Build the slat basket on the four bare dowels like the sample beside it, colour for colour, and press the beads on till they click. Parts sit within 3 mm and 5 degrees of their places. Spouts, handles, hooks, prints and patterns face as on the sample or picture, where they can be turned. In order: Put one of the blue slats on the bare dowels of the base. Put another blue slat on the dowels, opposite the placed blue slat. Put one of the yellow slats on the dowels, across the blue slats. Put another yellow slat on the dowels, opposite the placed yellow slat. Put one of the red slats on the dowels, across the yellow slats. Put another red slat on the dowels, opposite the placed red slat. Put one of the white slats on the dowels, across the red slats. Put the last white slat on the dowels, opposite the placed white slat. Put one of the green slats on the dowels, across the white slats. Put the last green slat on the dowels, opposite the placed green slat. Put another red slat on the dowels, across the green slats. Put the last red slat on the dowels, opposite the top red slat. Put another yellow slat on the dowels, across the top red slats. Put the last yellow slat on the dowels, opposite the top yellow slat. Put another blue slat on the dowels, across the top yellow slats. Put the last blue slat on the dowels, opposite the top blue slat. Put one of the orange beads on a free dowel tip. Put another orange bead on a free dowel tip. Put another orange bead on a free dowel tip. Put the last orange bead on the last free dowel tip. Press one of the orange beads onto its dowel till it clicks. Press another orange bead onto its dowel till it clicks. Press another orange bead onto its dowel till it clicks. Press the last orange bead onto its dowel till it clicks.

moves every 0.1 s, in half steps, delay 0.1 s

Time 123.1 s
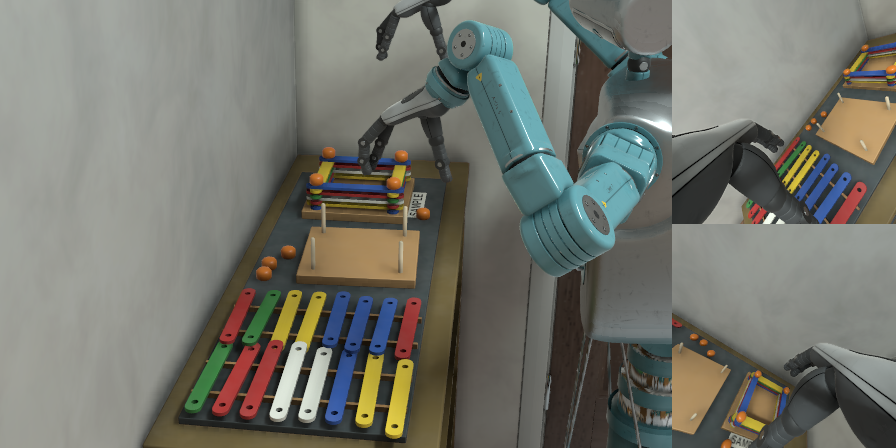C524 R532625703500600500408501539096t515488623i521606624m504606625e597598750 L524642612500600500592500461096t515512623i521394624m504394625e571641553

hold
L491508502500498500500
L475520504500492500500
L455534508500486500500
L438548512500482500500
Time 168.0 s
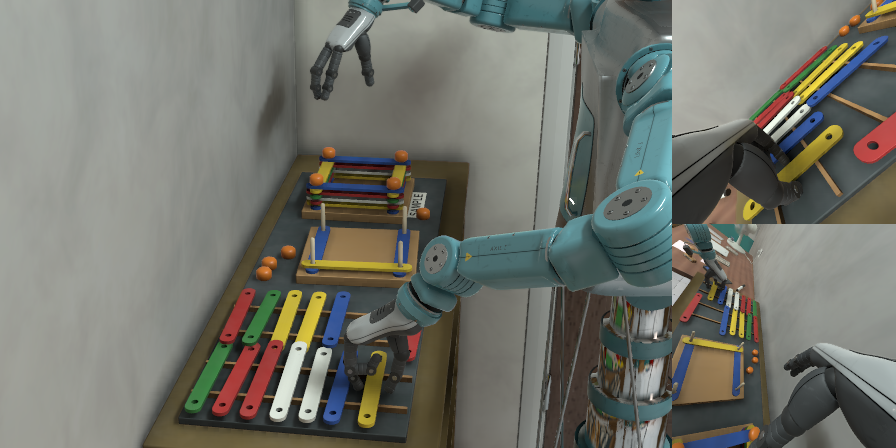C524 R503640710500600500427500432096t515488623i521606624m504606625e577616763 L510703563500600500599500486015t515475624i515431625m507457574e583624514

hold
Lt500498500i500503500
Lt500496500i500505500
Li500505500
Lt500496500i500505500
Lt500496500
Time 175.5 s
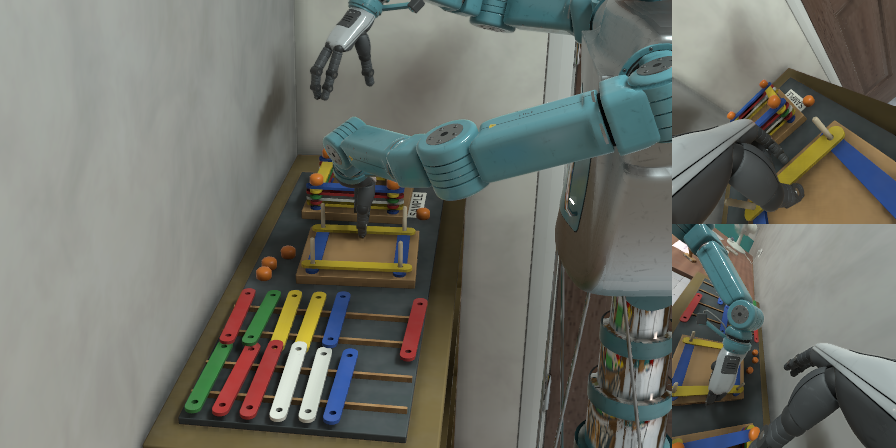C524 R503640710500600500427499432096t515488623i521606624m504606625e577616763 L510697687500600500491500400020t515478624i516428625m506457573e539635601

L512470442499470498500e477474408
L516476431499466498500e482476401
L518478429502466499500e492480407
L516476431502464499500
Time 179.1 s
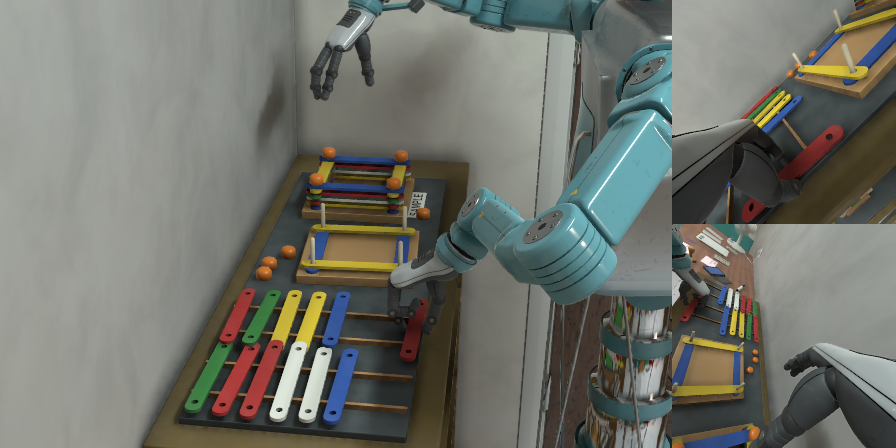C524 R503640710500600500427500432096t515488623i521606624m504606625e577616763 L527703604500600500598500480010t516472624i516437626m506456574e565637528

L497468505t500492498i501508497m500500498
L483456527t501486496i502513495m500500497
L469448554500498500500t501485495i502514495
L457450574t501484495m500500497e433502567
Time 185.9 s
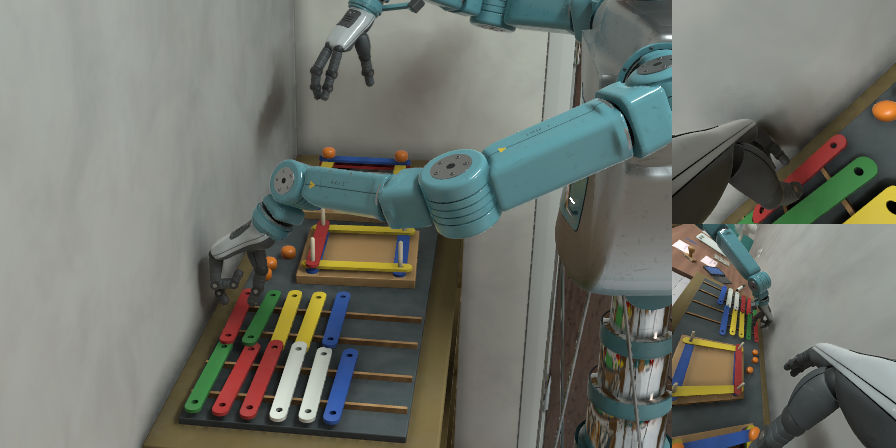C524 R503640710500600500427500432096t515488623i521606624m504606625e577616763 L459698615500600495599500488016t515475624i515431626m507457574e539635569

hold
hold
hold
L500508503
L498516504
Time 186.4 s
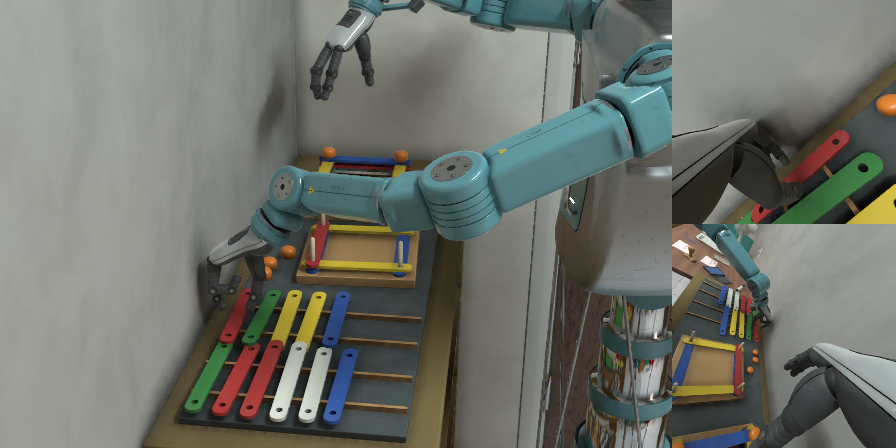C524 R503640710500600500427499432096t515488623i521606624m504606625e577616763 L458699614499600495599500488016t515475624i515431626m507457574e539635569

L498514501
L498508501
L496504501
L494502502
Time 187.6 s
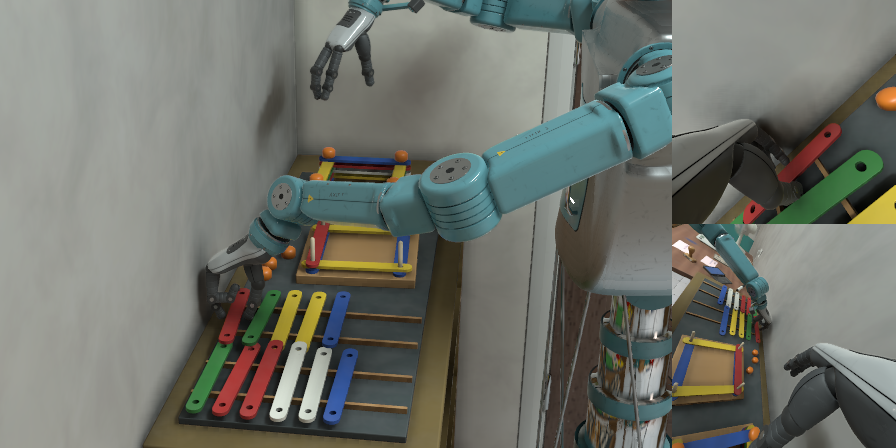C524 R503640710500600500427500432096t515488623i521606624m504606625e577616763 L458703615499600495599500488016t515475624i515431626m507457574e539637571

hold
L498500501500494500500t500496500i500506500
L498500501500490500500
L498500501500492500500i500506500
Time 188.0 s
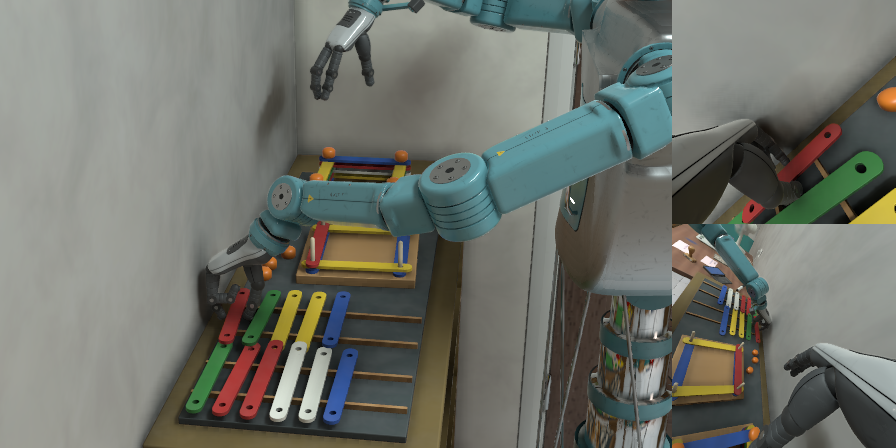C524 R503640710500600500427500432096t515488623i521606624m504606625e577616763 L457703615499600495600500491011t515472624i515435626m507457574e539637572

L500500500t500497501i500506500
Lt500498500i500504499
L500498500t501492498i501509497m500500498
L500484500t502485495i503514495m500500497
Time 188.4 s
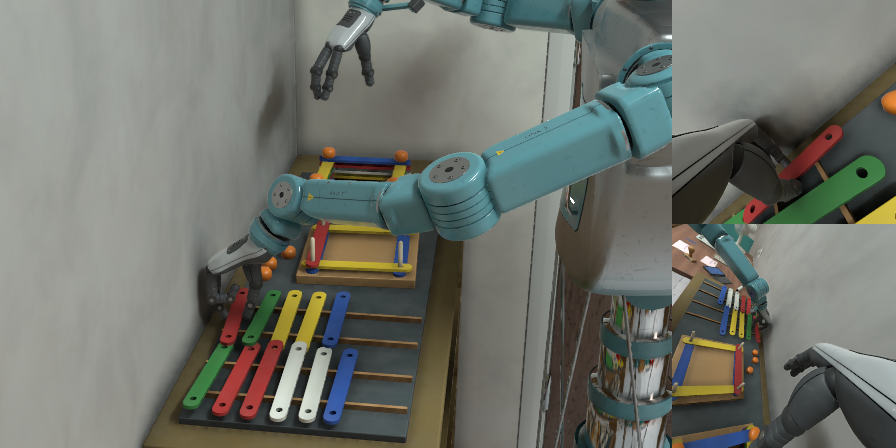C524 R503640710500600500427500432096t515488623i521606624m504606625e577616763 L457703615499600495600500493010t515472625i515438626m507456574e539637573

L505468503t502484495i503514495
L526456520t501483495i502515495m500500497e497482471
L547450536m500500497e499482467
L564452551502502499500m500500497e501488473
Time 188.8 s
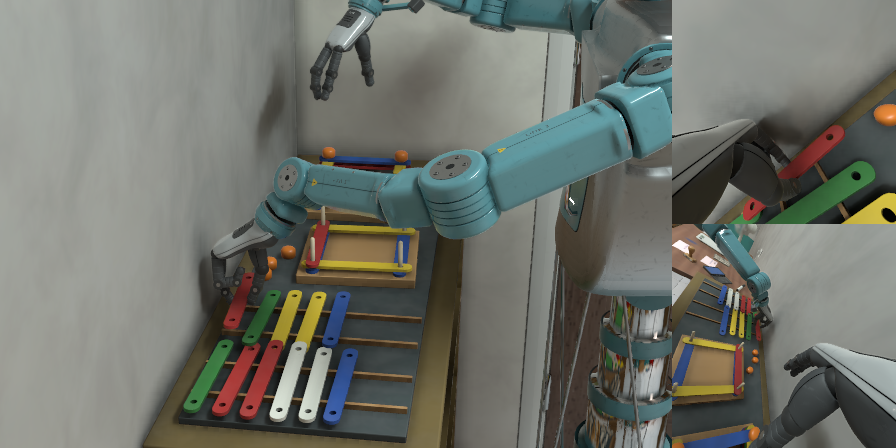C524 R503640710500600500427500432096t515488623i521606624m504606625e577616763 L463695619499600495600500493008t515470624i515438625m507456570e538634568

L573456559t502484495m500500497e502492486
L577458561e501494494
L577460561502500499500m500500497e498496504
L580470561e498500510
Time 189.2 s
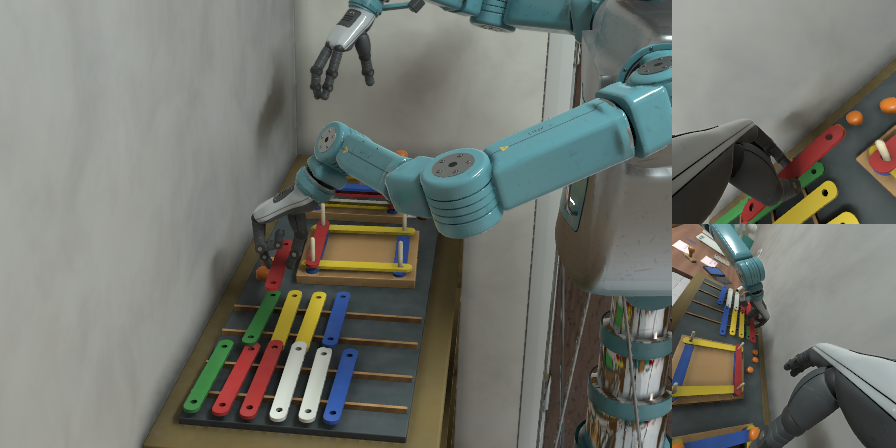C524 R503640710500600500427499432096t515488623i521606624m504606625e577616763 L479685631499600496600501492008t515470624i515438625m507456567e539633566

L583478564502502499500m500500497e496504521
L584488566502502499500e497508528
L584492566
L584494566502502499500m500499498
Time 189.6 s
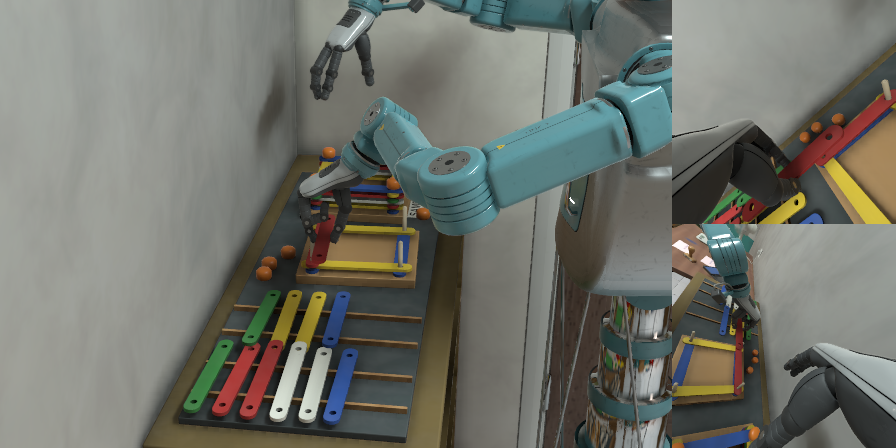C524 R503640710500600500427500432096t515488623i521606624m504606625e577616763 L497682645499600498600501491008t515470624i515438625m507456564e538634572

L584494566
L583494564502502499500
L583494564
L576496559502500499500e502508560
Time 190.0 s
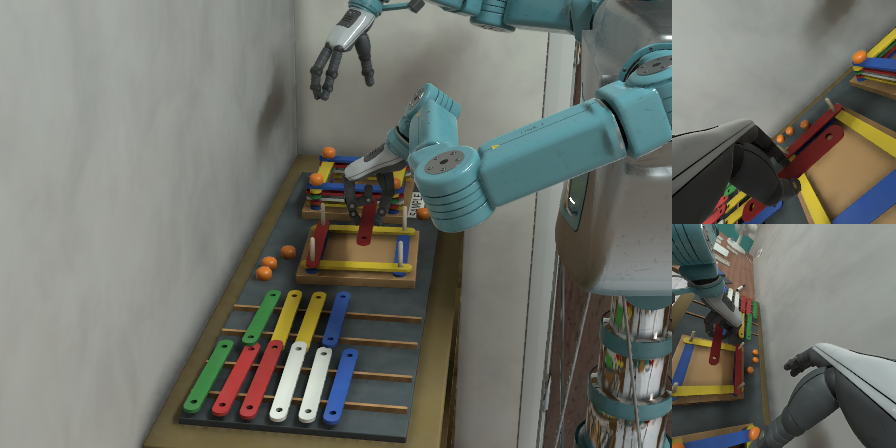C524 R503640710500600500427500432096t515488623i521606624m504606625e577616763 L515681658500600499599500490008t515470624i515438625m507455563e539638583

L567496554
L548500541
L530504525502502499500
L515504509
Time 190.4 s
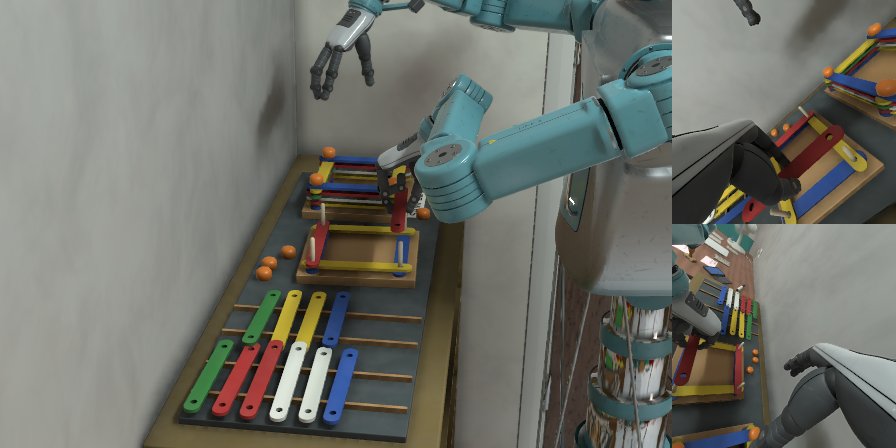C524 R503640710500600500427500432096t515488623i521606624m504606625e577616763 L526680667500600500599500490008t515470624i515438625m507455563e540640592

L504502502
hold
hold
L498518501
L498534501
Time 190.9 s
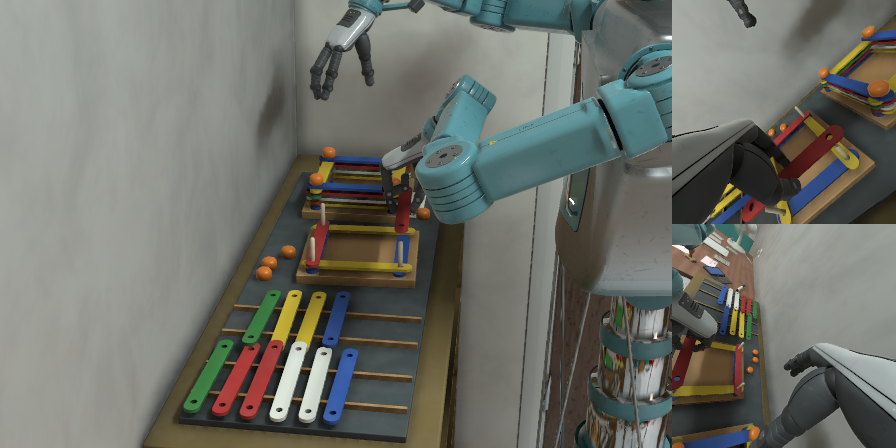C524 R503640710500600500427499432096t515488623i521606624m504606625e577616763 L527681668500600500599500489008t515470624i515438625m507455563e540641592

L499532498
L500522500
L500514500
L500510500
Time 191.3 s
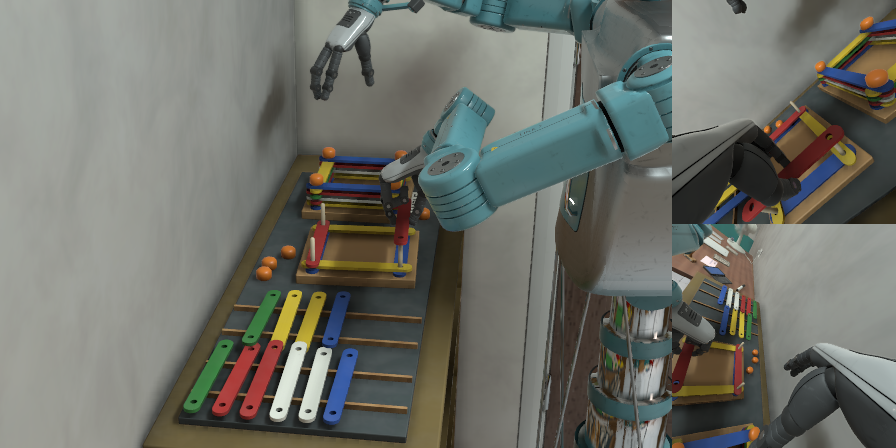C524 R503640710500600500427500432096t515488623i521606624m504606625e577616763 L527687668500600500599500489008t515470624i515438625m507455563e541643592

L500506500
L500504500
hold
hold
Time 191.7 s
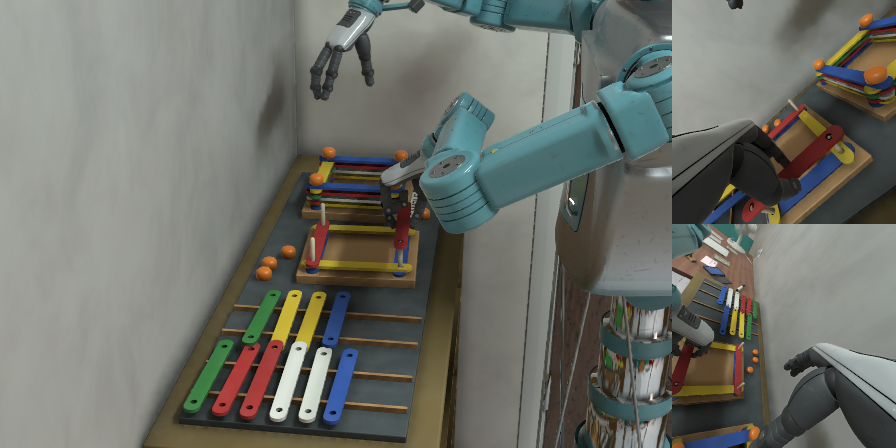C524 R503640710500600500427500432096t515488623i521606624m504606625e577616763 L527688668500600500599500489008t515470624i515438625m507455563e542643592

L500514500
L500530500
L500538500
L500536500e504508499
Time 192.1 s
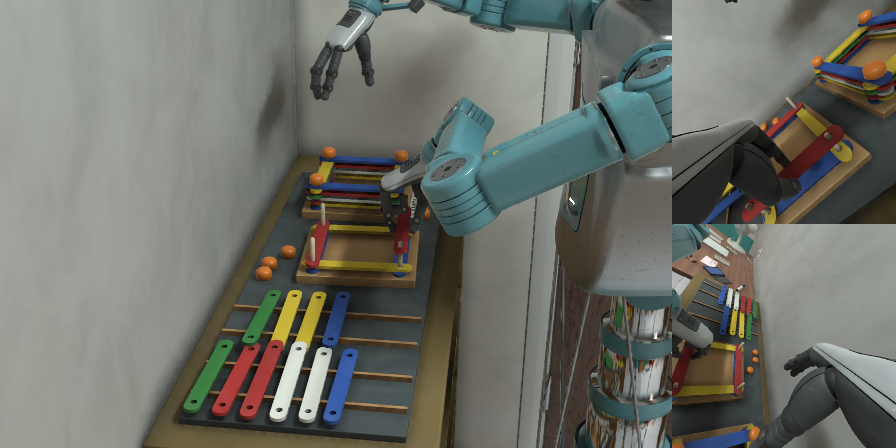C524 R503640710500600500427500432096t515488623i521606624m504606625e577616763 L527693668500600500599500489008t515470624i515438625m507455563e543646592

L500530500
L500520500
L500512500
hold
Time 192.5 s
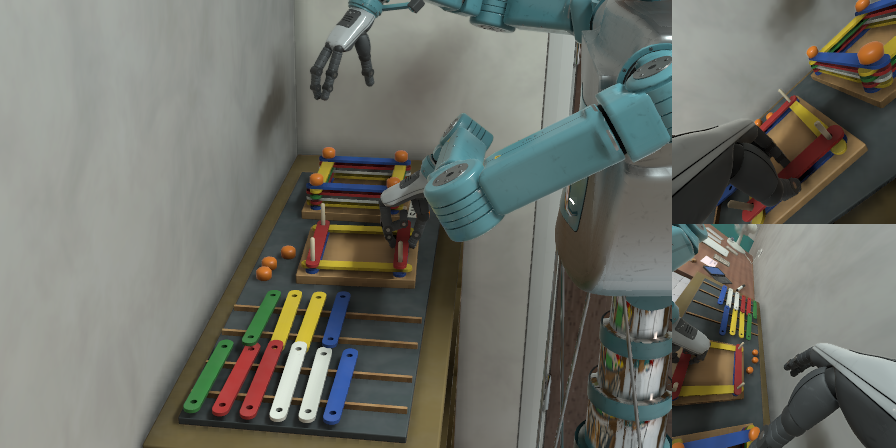C524 R503640710500600500427500432096t515488623i521606624m504606625e577616763 L527698668500600500599500489008t515470624i515438625m507455563e544647592

hold
hold
Lt501492498i501508498
Lt501500500i500501500
L500498500498500501500t500501500i500499500
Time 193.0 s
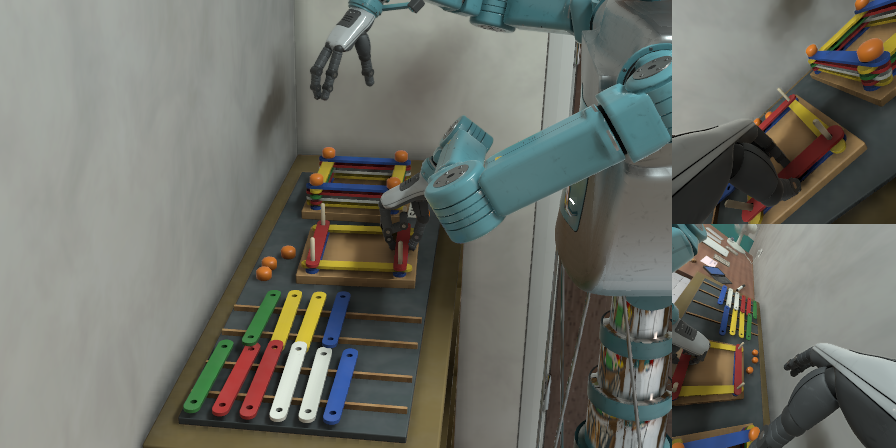C524 R503640710500600500427499432096t515488623i521606624m504606625e577616763 L527698668500600500599500489010t515471624i515437626m507455563e544647592

Lt500502500i500499500
L500500500t500502500i500498500
Lt500502500i500498500
Lt500503500i500497500
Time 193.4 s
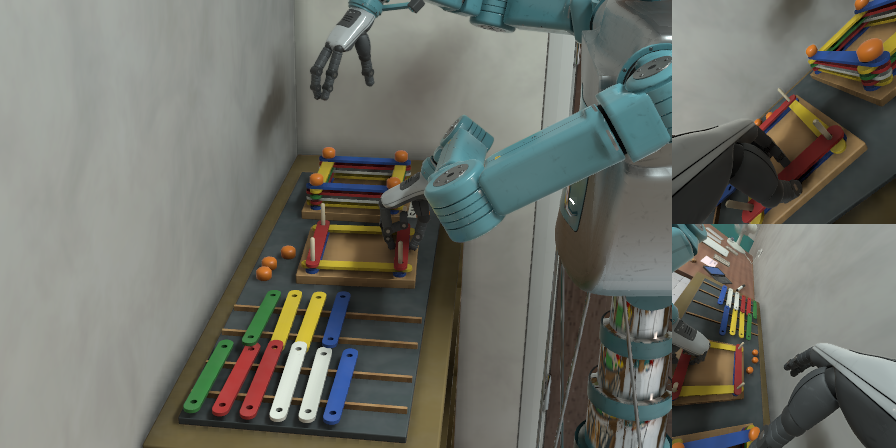C524 R503640710500600500427499432096t515488623i521606624m504606625e577616763 L526698668500600499599500489013t515473624i515435626m507455563e544647592

Lt500501500i500496500m500501504
Lt500501500m500502507
Lm499501509
L499488496m500500503
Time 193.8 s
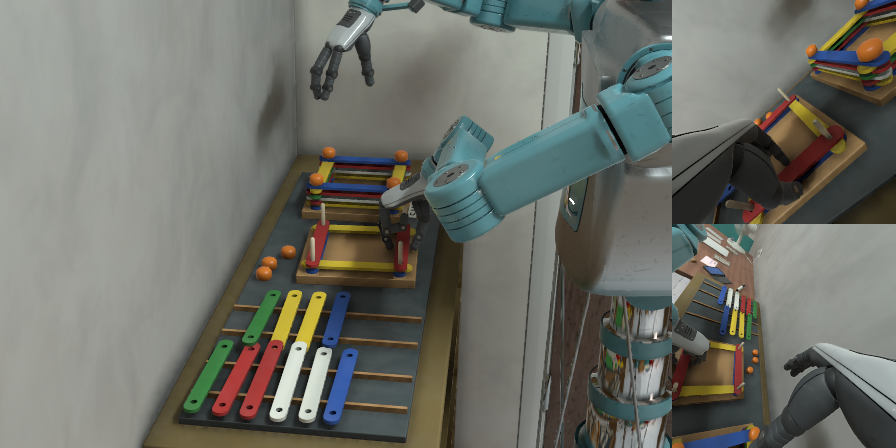C524 R503640710500600500427499432096t515488623i521606624m504606625e577616763 L527698668500600499599500489016t515475624i515431626m507457569e544647592

L497468490m500500502
L488450469m500500502
L479440439
L471444416m500500502e484466413
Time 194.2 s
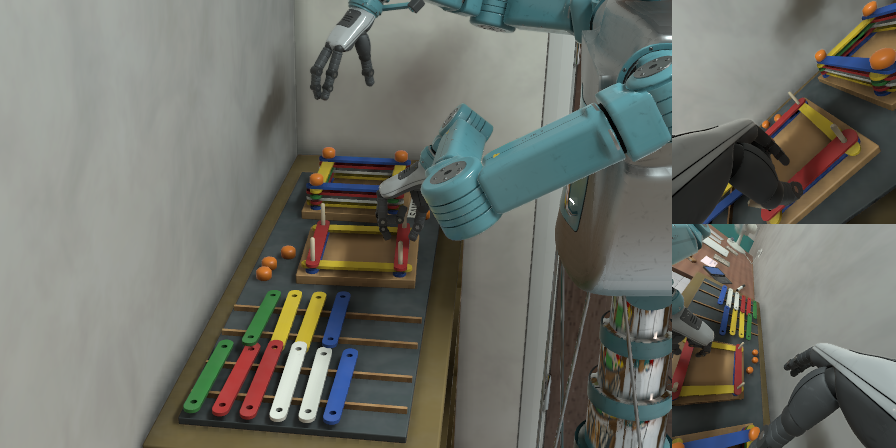C524 R503640710500600499427499432096t515488623i521606624m504606625e577616763 L524689661500600500599500489016t515475624i515431626m506457572e541643585

L468456403500502500500m500500502e491464399
L464476398m500499502e504472394
L464500395e519482392
L463516394e530486394
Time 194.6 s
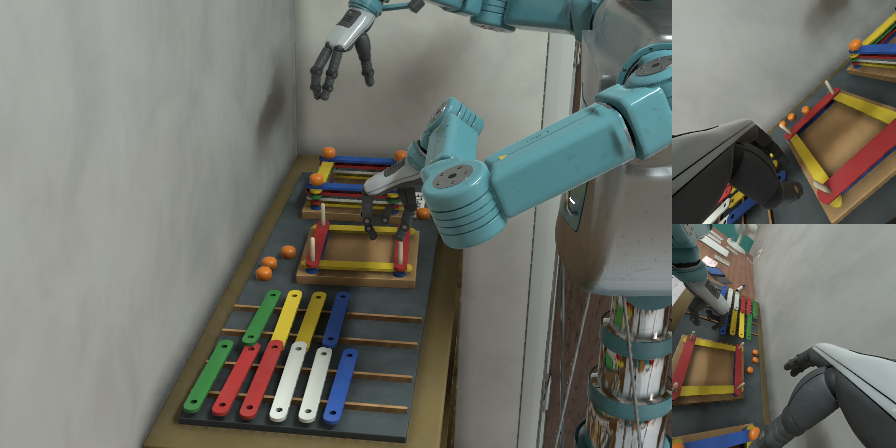C524 R503640710500600499427499432096t515488623i521606624m504606625e577616763 L516683639499600500599501488016t515475624i515431626m507456574e541637563

L463520394e537484399
L463520394e542480405
L465520392500502500500
L466520394
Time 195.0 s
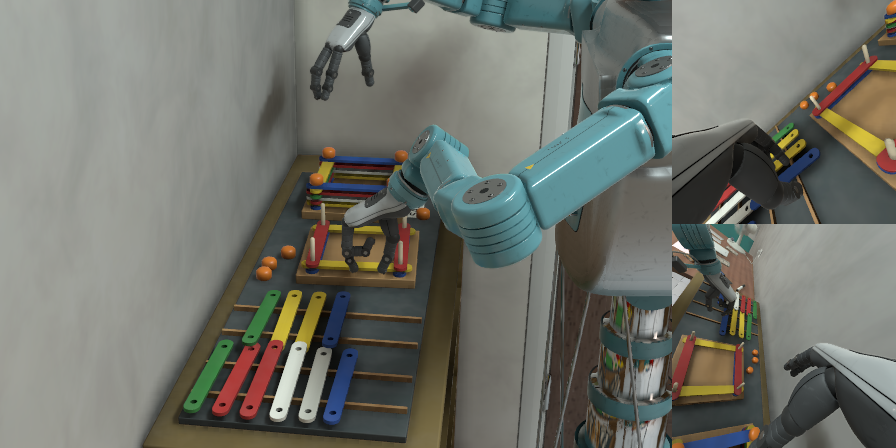C524 R503640710500600499427499432096t515488623i521606624m504606625e577616763 L508688617500600500599500488016t515475624i515431626m507456574e550633542

L463520394
L463520394
L463518394
L463520394e542474456
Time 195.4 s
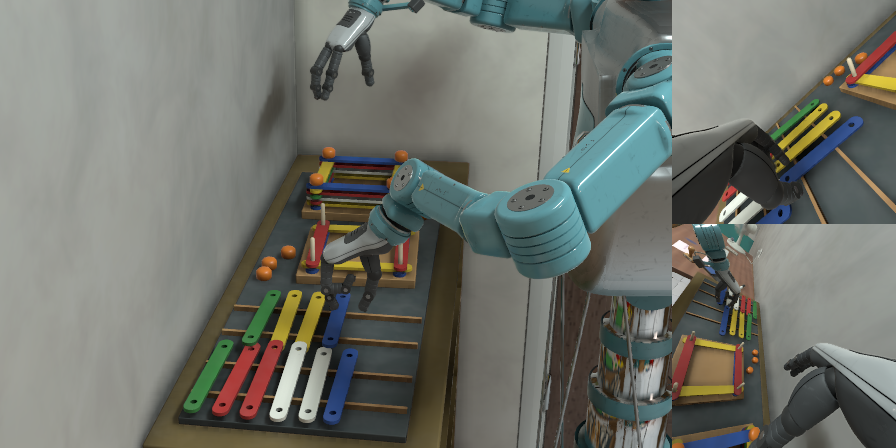C524 R503640710500600499427499432096t515488623i521606624m504606625e577616763 L500692594500600500599500487016t515475624i515431626m507456574e561629528

L463520394e537472463
L467518398500502500500
L469518407
L474518426
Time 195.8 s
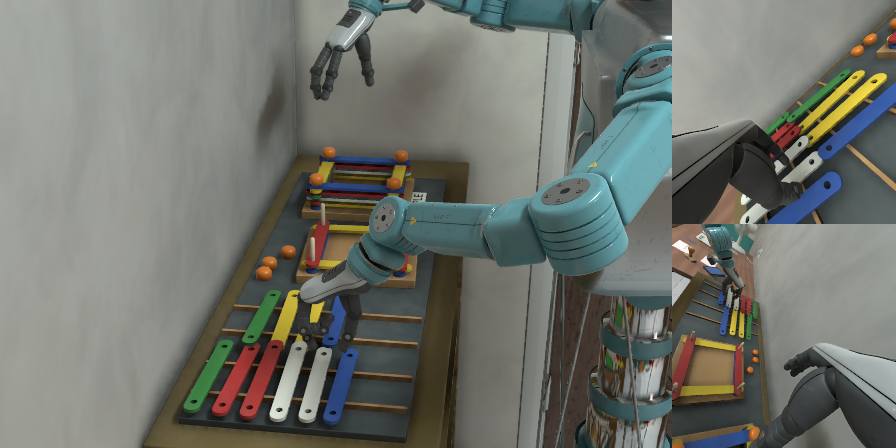C524 R503640710500600500427499432096t515488623i521606624m504606625e577616763 L493696572500600500599500486016t515475624i515431626m507456574e568624521

L484520454
L492516478
L498508491
hold
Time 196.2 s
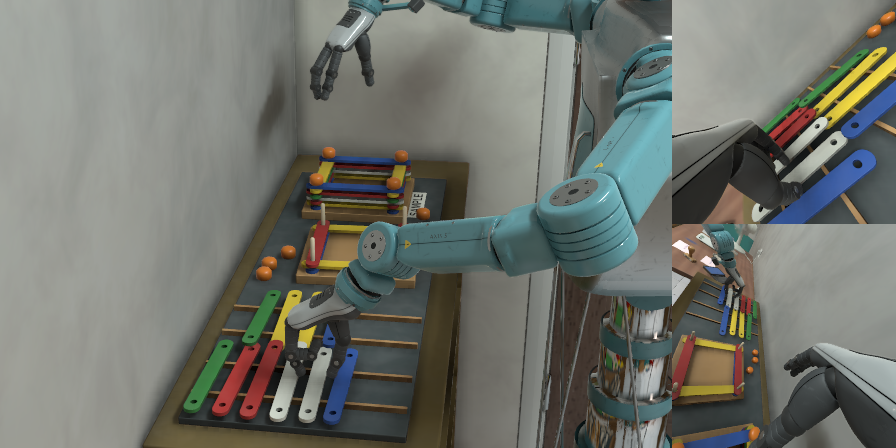C524 R503640710500600500427499432096t515488623i521606624m504606625e577616763 L490699566500600500599500486016t515475624i515431626m507456574e569624521

hold
hold
L500502503t500499500i500503499
L498506504t501495499i501507498m500500499
L498508501t500498500i500503500m499500500
